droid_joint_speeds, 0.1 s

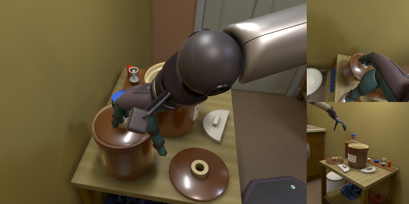R joints -79 42 -35 71 -10 51 61, 454 486 301, 0 0 -100, 100 0 0, 96, tips 15 -12 123, 21 106 124, 4 106 125, -13 107 122, -28 104 102. Torso joints 627. Base. Camera 237 705 670, 46 -57 -68, -78 -63 0

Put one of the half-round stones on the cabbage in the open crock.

[0.00, 0.01, 0.00, -0.01, 0.00, 0.01, 0.01, 0.00, 0.000, 0.000, 0.000, 0.000, 0.000, 0.000, 0.000, 0.000, 0.000, 0.000, 0.000, 0.000, 0.000, 0.000, 0.000, 0.000, 0.130, -0.266, 0.34]
